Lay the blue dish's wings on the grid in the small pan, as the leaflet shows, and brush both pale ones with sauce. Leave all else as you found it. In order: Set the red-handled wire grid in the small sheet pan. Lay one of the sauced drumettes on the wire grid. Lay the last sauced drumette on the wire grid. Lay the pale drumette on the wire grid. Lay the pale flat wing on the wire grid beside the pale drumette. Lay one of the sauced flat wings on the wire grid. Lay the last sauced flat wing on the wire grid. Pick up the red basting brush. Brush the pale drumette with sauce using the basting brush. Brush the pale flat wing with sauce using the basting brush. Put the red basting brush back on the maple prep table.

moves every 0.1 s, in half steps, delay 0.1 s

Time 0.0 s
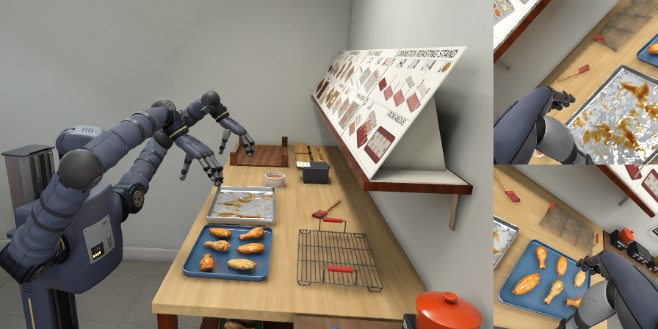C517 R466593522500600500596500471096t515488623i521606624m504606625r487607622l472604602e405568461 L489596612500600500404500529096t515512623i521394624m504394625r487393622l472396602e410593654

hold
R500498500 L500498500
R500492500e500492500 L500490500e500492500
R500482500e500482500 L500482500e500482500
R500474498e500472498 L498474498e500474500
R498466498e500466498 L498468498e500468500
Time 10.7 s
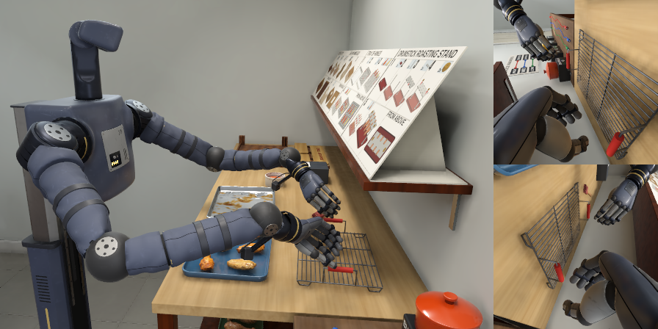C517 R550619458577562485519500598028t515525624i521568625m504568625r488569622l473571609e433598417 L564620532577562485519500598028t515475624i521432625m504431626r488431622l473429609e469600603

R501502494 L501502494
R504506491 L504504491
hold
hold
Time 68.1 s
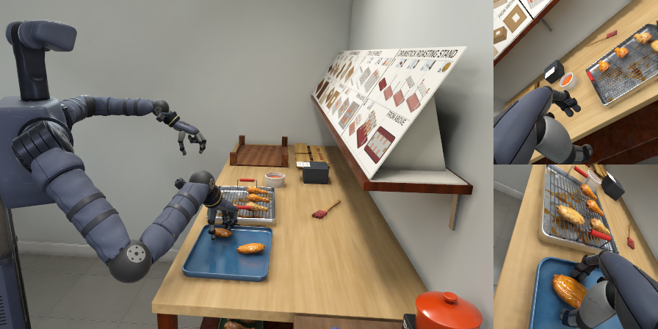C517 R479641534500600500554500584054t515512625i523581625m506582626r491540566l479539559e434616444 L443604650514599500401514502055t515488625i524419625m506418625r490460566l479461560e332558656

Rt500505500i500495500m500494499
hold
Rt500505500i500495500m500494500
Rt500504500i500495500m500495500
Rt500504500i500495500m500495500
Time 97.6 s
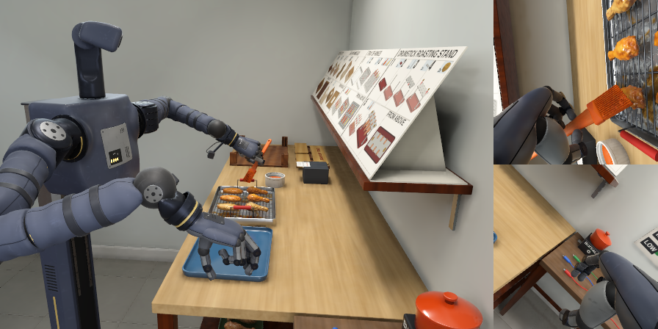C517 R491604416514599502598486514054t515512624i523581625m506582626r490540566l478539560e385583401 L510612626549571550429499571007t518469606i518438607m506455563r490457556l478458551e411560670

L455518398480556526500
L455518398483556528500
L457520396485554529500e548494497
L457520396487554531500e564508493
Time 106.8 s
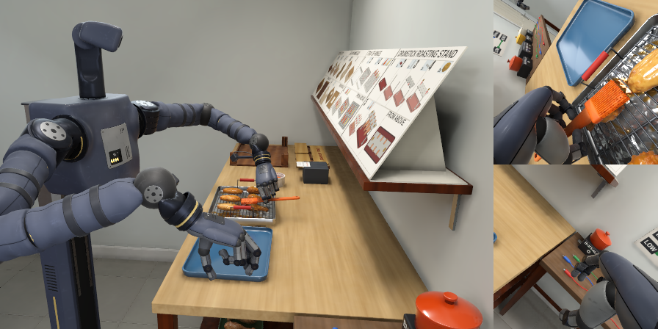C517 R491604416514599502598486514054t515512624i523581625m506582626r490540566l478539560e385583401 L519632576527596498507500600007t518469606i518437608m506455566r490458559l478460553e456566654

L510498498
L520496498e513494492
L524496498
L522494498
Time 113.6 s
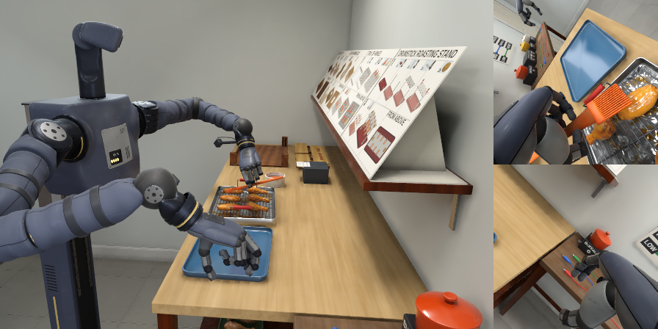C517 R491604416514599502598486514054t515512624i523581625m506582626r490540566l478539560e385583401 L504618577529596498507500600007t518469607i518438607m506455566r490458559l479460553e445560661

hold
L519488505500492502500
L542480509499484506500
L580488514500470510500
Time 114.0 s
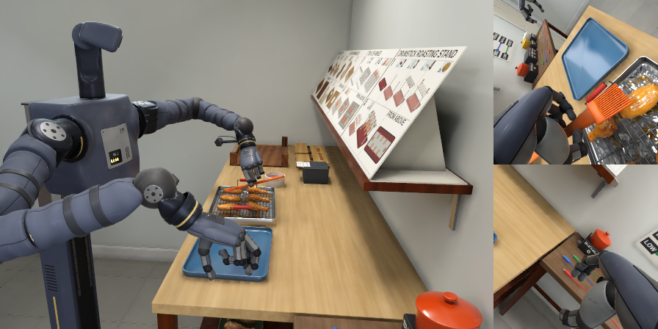C517 R491604416514599502598486514054t515512624i523581625m506582626r490540566l478539560e385583401 L507616577528596499503500600007t518469607i518438607m506455566r490458559l479460553e445560661

L609504519498458513500
L626514522498452513500t500498498r500500501
L631516525496450513500t500497498i500503499
L631516525494448513500t500496498i500504499m500500499r500500499l500499499
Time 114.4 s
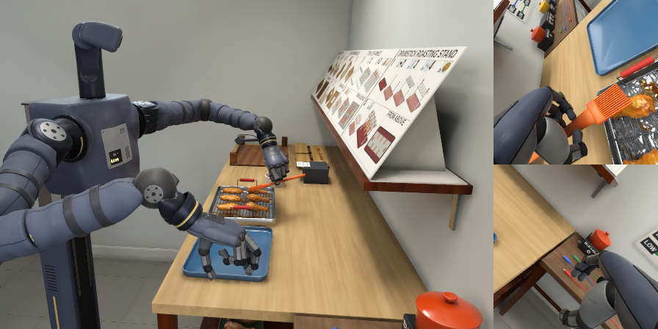C517 R491604416514599502598486514054t515512624i523581625m506582626r490540566l478539560e385583401 L529617582518598505473500596007t518469606i518438607m506455566r490458559l479460553e455561655

L631514525494448511500i501505499m500500498r499499498e565502444
L631514525494448511500t500495497l500499498
L631516527494448509500i501505498m500500498r500499498
L622528525493452507500
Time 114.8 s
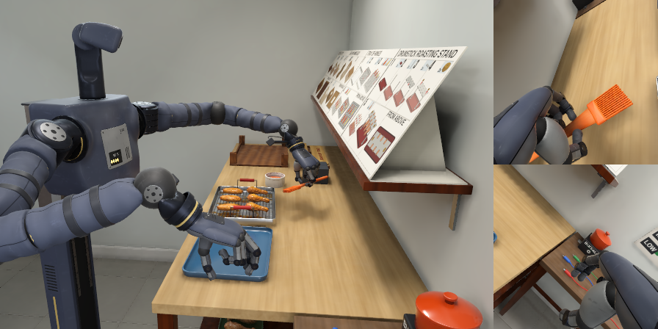C517 R491604416514599502598486514054t515512624i523581625m506582626r490540566l478539560e386583401 L556621587505600504439500580007t518469607i518439608m506455564r490457557l478459552e469562643

L608544523493458505500
L570566516496470503500
L534584508502484498500
L511584504503494495500
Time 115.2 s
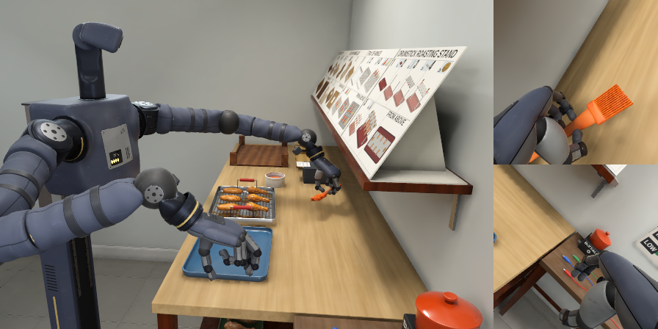C517 R491604416514599502598486514054t515512624i523581625m506582626r490540566l478539560e386583401 L575632591500600501421499561006t518469607i518439608m506455563r490457556l478458551e481569626

L502572502e504532477
L500554500
L500536502500500500500
L498520500
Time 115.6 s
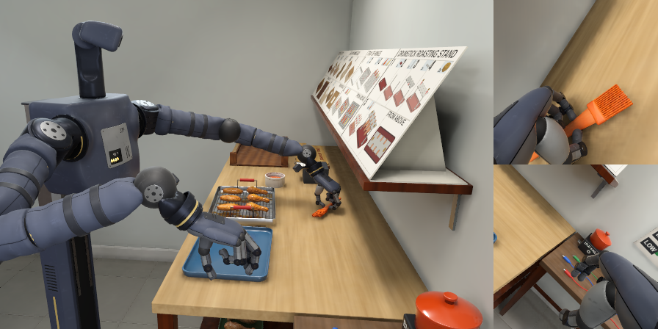C517 R491604416514599502598486514054t515512624i523581625m506582626r490540566l478539560e385583401 L576645591501600502420500560006t518469606i518439608m506455563r490457556l478458551e482576620

hold
L500506500500500500500
hold
hold
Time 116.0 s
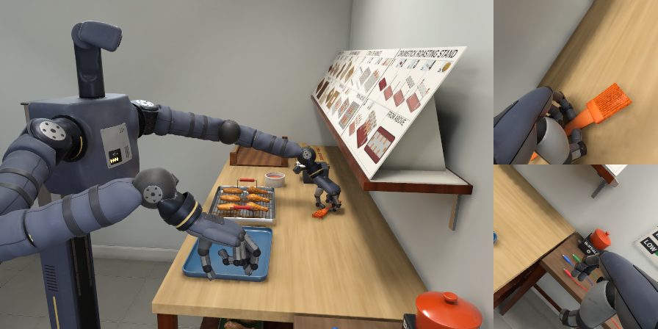C517 R491604416514599502598486514054t515512624i523581625m506582626r490540566l478539560e385583401 L576646591501600501420500560006t517468605i518437608m506455563r490457556l478458551e482577619

Lt501497500i501506498
L500504500t500499500i500502500
L500502500t500501500i500499500
Lt500502500i500498500
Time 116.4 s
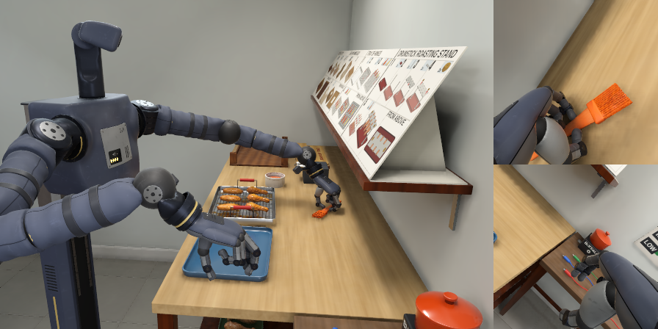C517 R491604416514599502598486514054t515512624i523581625m506582626r490540566l478539560e385583401 L576646591501600501420500560007t517468605i518437609m506455563r490457556l478458551e482577619

L498500502t500504501i500497499
L498496502t500505501i500496500
L500482500t499506500i499494499m500501505r500501502l500501501
L500466500t499505500m500500506r500503504l500502505
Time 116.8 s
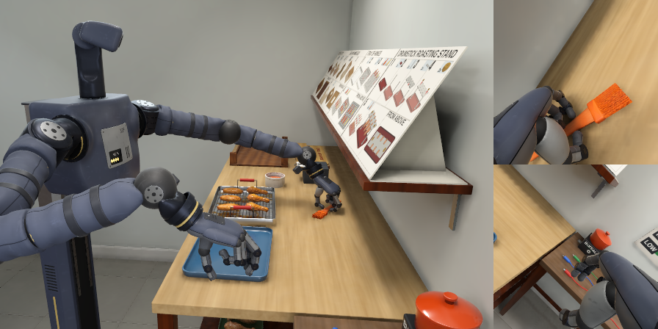C517 R491604416514599502598486514054t515512624i523581625m506582626r490540566l478539560e385583401 L576646591501600501420500560013t517472606i518433608m506455563r490457556l478458551e482577619

L500442500i499498499m500500506r500502506l500501504
L500420500m500500506r500501503l500501503
L500408500m500501505r500500502l500500502
L498414500r500500502e497454519
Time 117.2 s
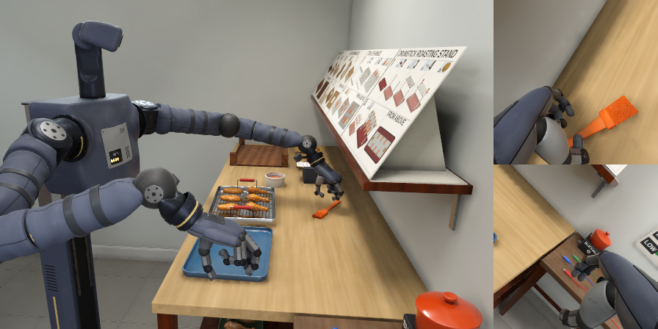C517 R491604416514599502598486514054t515512624i523581625m506582626r490540566l478539560e385583401 L576632591501600501420500560018t516476606i517429607m506456571r490459562l478460556e482571623

L498434500e498462513
L500454500r500500502l501500502
L500478500r500500502
Lr500500502
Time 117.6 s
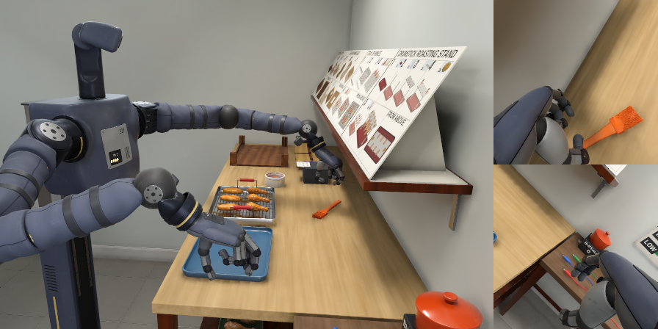C517 R491604416514599502598486514054t515512624i523581625m506582626r490540566l478539560e386583401 L576620591501600501420500560018t516476606i517430607m506457574r490459564l478460558e481564626

L500500500r500500502l500500501
hold
Ll500501501
hold
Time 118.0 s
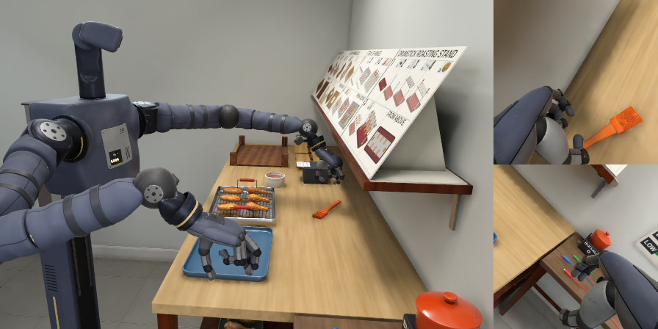C517 R491604416514599502598486514054t515512624i523581625m506582626r490540566l478539560e386583401 L576619591501600501420500560018t516476606i517430607m506457574r490460566l479460559e481563626

hold
hold
hold
hold
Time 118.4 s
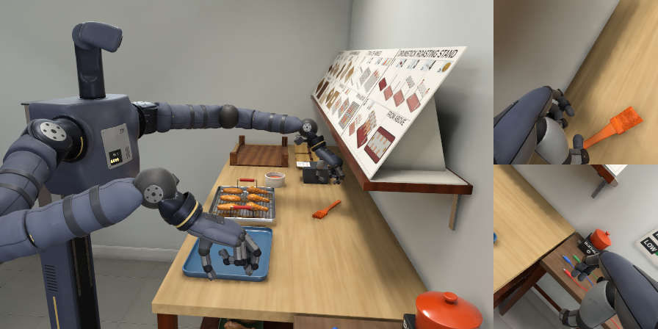C517 R491604416514599502598486514054t515512624i523581625m506582626r490540566l478539560e386583401 L576619591501600501420500560018t516476606i517430607m506457574r490460566l479461560e481563626

done
